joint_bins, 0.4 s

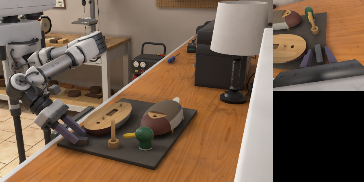R joints -20 109 95 111 119 101 -116, 770 -194 1061, 68 34 -64, 45 -89 1, 42. Torso joints 674. Base. Camera 1457 -775 1508, -59 74 -33, 79 62 -1

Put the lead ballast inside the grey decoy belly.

128 128 128 128 128 128 128 28 128 128 128 128
